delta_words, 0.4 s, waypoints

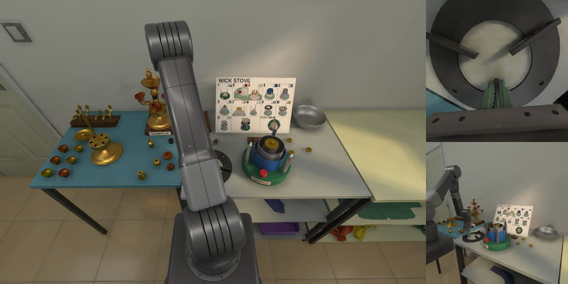R -48 776 514, 0 100 0, 67 0 -74, 8. Base. Head 0 48. Camera 1575, 0 75 67, 100 0 0

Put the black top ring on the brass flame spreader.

R right 33 up 136 away 27 ccw 5 close 8 B500500500
